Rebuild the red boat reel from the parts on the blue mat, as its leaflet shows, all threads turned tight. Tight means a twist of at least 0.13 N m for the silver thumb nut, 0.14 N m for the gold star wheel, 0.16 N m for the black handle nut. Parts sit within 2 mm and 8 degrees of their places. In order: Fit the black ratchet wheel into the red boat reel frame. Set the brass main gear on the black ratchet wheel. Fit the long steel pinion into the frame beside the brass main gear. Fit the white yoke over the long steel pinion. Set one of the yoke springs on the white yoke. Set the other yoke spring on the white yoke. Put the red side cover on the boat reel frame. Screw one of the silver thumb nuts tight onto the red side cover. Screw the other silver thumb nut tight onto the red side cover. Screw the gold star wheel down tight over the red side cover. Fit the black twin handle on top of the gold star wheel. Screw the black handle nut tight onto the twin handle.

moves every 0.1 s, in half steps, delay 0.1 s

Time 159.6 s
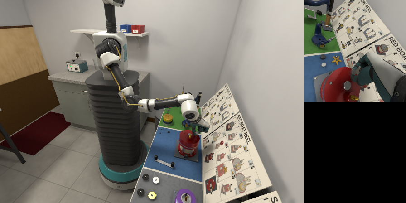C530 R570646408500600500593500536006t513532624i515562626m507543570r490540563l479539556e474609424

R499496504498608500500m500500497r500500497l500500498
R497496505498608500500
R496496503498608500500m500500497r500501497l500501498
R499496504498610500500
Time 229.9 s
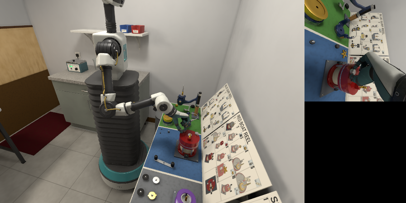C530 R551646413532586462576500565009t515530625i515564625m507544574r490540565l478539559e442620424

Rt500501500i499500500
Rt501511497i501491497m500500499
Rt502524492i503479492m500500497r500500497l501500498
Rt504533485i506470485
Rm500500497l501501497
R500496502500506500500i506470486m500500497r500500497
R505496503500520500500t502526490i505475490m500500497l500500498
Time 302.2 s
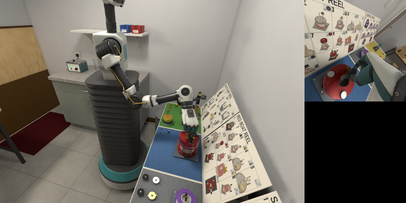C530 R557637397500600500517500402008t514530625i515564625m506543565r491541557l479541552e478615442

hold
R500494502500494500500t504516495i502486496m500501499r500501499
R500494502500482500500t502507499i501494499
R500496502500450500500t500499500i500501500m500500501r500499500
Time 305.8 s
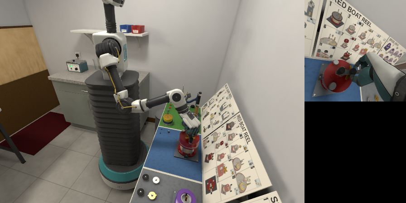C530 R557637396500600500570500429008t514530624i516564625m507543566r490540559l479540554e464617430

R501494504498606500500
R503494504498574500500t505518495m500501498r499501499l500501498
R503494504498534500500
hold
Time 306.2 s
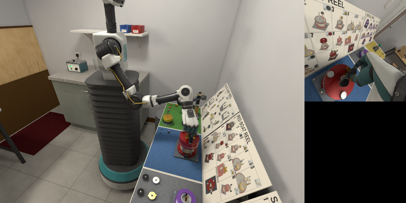C530 R557637397500600499517499401009t513530624i516564625m507544564r490541557l478541552e478615443

R500494502t507518495m500501499r500502499
hold
R502494502500498500500t504511497i501490497r500501500
R502494502500492500500t500502500i500498500m500499500r500499500
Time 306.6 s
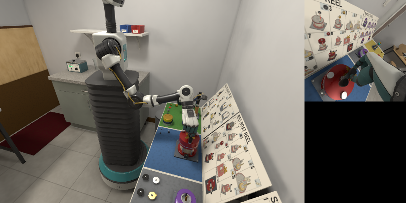C530 R557637397500600499516499401010t514530624i516564625m507545562r490543556l478542551e479614443

R502494502500474500500t499498500i500502500
R500496502500438500500t499497500i500504500r500499500
R498496502500408502500t500497500
R496496501500396502500
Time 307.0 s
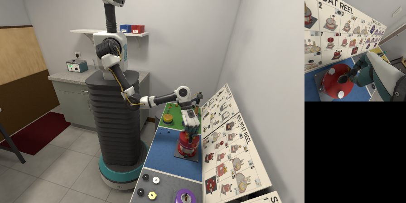C530 R557637397500600500544500410014t513527625i516567625m507544563r490542556l478542551e475616441

R498494500500392500500t501498500m500500502r500499502l500499501
R498496502500390500500m500499506r500499504l500499503
R499496504502392500500t501499500i499500500m500498507l501498506
R499496504502392500500t501500500m500499507r500499506
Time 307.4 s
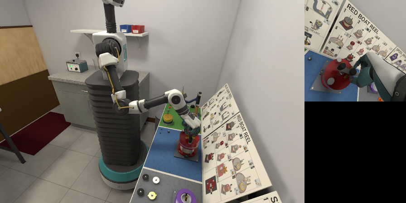C530 R557637397499600499593500464016t514525625i516568625m507543566r490541559l478540553e462615424

R500496502502394500500t501500500m499501506l500499503
R500496500502396500500m500500502r500500504l500500502
R500494500502396500500m500500502r500500502l500500502
R498494502502398500500m500500502r500500502
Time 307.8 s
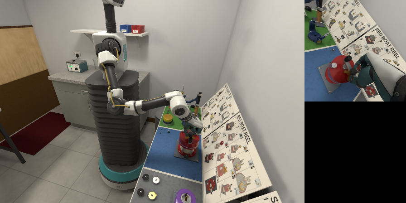C530 R557638397499600499593501536016t514525625i515569625m506543572r490540564l478539557e460605409

R501494504502406500500l500500502
R501494506502442500500
R499494504500476500500
hold
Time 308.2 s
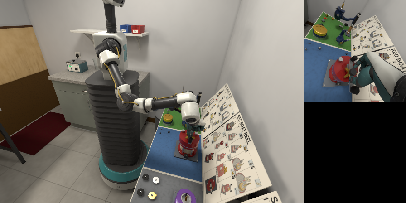C530 R557637397500600500562500578016t514525625i515569625m506543574r490540566l478539559e473598409

hold
hold
hold
R500498502t500506500i500495500
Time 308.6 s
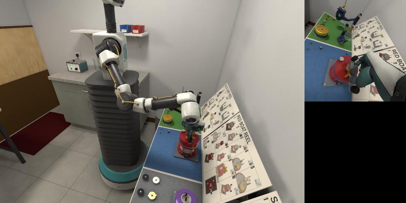C530 R557637397500600499562501579016t514525625i515569625m506543574r490540566l478539560e473598409

R500498502500502500500
R498496502502506498500t500506500i500494500
R496496503500516498500t500502499i500498499
R496498501500548500500t501508498i501493498m500500499r500501499l501500499
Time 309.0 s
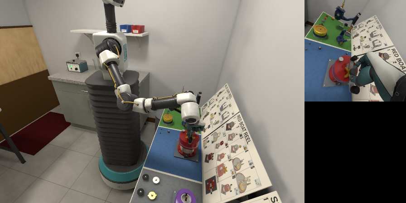C530 R557637397500600500564500577011t514528625i515565626m506543574r490540566l478539560e473598409

R498498502500580500500t502514496i502486496m500500497r500500497l501500497
R496496503500598500500t503518494i503483494
R496496503500602498500m500500497r500500497
R499496504500604498500t503517495i503482494m500500497r500500497l501500498
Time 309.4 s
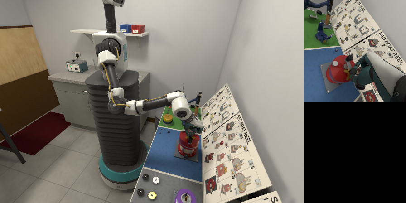C530 R557637396499600500595501532008t514530624i516564625m506543572r490540563l479539557e461604408

R499496504500606500500m500500497l501501498
R499494504500608500500m500500497r500500497l501501498
R501496504500608500500m500500497r500500497l500500498
R501496504498610500500
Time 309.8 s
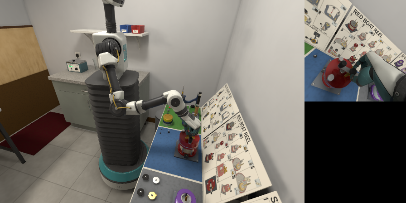C530 R557637396500600501591500459008t514530624i516564625m507543568r491540560l479540555e459613419

R501496504498608502500i502483495m500500497r500501498l500500498
R501496504498606502500
R501494504500604502500
R501494504498576500500t505518495m500501498r499501499l500501499
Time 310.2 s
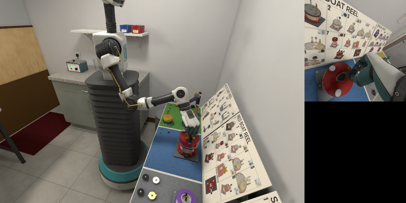C530 R557638397501600500539500408009t513530624i516563626m507543565r491541558l479540552e472617438

hold
R500494502500508502500
Rm500501499r500501499l500501499
hold
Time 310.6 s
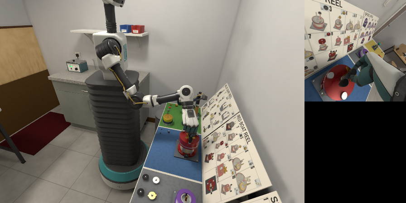C530 R557637397500600500516500401009t514529624i516563626m507544563r490541557l479541552e479614443

R501496504500498500500t503511497i501490497
R501496504500492500500t500502500i500498500m500499500r500500501l500499500
R501496504500474502500t500498500i500502500r500499501l500499501
R500496502500438502500t500496500i500504500
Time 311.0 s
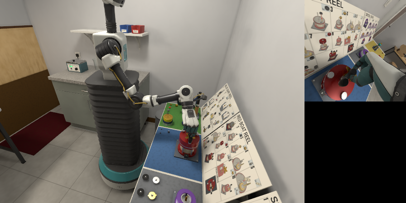C530 R557637397500600499519499402011t513528625i516564626m507545563r490542557l478541551e479615443

R498496502500408500500t500496500i500504500
R496496501500396500500i500503500
R496496503500392500500t501498500m500500504r500500502l501500502
R498496502500392500500t501500500m500499506l501499504
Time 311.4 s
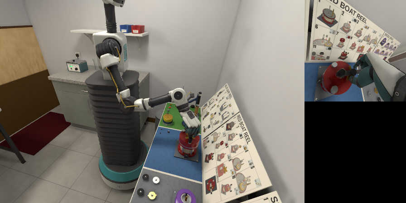C530 R557637396500600499573500431017t513524625i516568626m507544563r490541557l478541552e467617433

R499496504502390500500m500499509r500499506l500499503
R499496504502392500500t501501500i499500500m500500506l501498503
R498496502502394500500m500500502r500500502l501499503
R500498500502394500500m500500502r500500502
